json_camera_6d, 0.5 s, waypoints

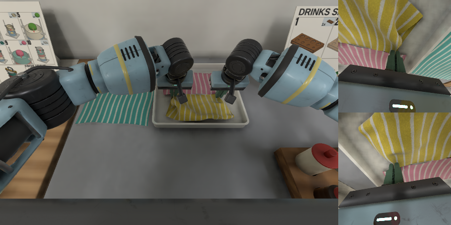R 193 -70 604, 0 35 94, -100 1 -1, 3. L 18 -74 600, -1 32 95, -100 -1 0, 2. Base. Head 0 55. Camera 485, 0 -57 -82
{"right": {"position": [0.193, -0.070, 0.604], "rotation": [0.010, 0.938, -0.347, -1.000, 0.008, -0.007], "gripper": 0.003}, "left": {"position": [0.018, -0.074, 0.600], "rotation": [-0.004, 0.947, -0.321, -1.000, -0.005, -0.004], "gripper": 0.002}, "base": [0.000, 0.000, 0.000], "head": [0.000, 0.960]}

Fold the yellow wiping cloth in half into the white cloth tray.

{"right": {"position": [0.194, -0.069, 0.608], "rotation": [0.010, 0.935, -0.355, -1.000, 0.008, -0.007], "gripper": 0.003}, "left": {"position": [0.036, -0.071, 0.599], "rotation": [0.004, 0.944, -0.330, -1.000, 0.002, -0.008], "gripper": 0.003}, "base": [0.000, 0.000, 0.000], "head": [0.001, 0.959]}
